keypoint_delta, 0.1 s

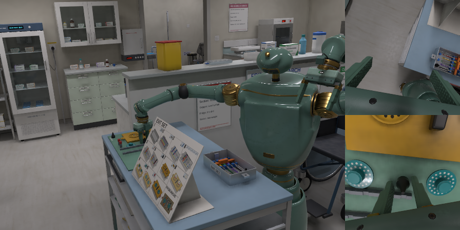R -198 654 1650, 0 100 0, 74 0 67, 33. L 481 290 1016, -39 89 -22, -50 -1 87, 110. Base. Camera 679, -1 29 96, 100 5 0

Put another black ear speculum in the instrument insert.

R501500501511500509487501488 L500500500 B500500500
